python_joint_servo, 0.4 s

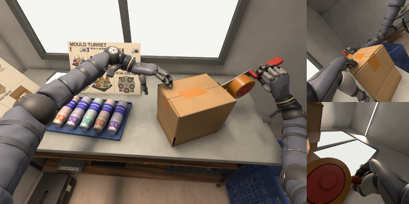R joints 38 28 14 43 139 -71 -130, 693 -423 1025, 93 37 -1, -12 32 94, 17, tips 10 26 125, 21 56 123, 4 59 125, -12 60 121, -27 61 110. L joints 72 24 -66 59 130 -72 -71, 597 15 992, -11 -46 -88, 7 88 -47, 96, tips 15 11 124, 21 -104 125, 4 -104 125, -12 -105 122, -28 -102 103. Torso joints 678. Base. Head 4 46. Camera 129 4 1391, 70 4 -72, 6 -100 0
right.servo_j([0.663, 0.491, 0.244, 0.757, 2.434, -1.234, -2.276])
right.gripper.move(0.017)
right.move_thumb(0.010, 0.026, 0.125)
right.move_index(0.021, 0.056, 0.123)
right.move_middle(0.004, 0.059, 0.125)
right.move_ring(-0.012, 0.060, 0.121)
right.move_little(-0.027, 0.061, 0.110)
left.servo_j([1.263, 0.413, -1.160, 1.035, 2.261, -1.249, -1.241])
left.gripper.move(0.096)
left.move_thumb(0.015, 0.011, 0.124)
left.move_index(0.021, -0.104, 0.125)
left.move_middle(0.004, -0.104, 0.125)
left.move_ring(-0.012, -0.105, 0.122)
left.move_little(-0.028, -0.102, 0.103)
torso.move(0.678)
base.move(0.000, 0.000, 0.000)
head.move(0.062, 0.800)

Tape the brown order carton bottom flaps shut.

right.servo_j([0.645, 0.490, 0.245, 0.845, 2.421, -1.180, -2.235])
right.gripper.move(0.002)
right.move_thumb(0.025, 0.061, 0.112)
right.move_index(0.020, 0.051, 0.121)
right.move_middle(0.004, 0.055, 0.124)
right.move_ring(-0.012, 0.055, 0.119)
right.move_little(-0.028, 0.056, 0.109)
left.servo_j([1.267, 0.404, -1.186, 1.021, 2.236, -1.255, -1.226])
left.gripper.move(0.085)
left.move_thumb(0.015, 0.010, 0.124)
left.move_middle(0.003, -0.083, 0.127)
left.move_ring(-0.013, -0.105, 0.122)
left.move_little(-0.028, -0.103, 0.103)
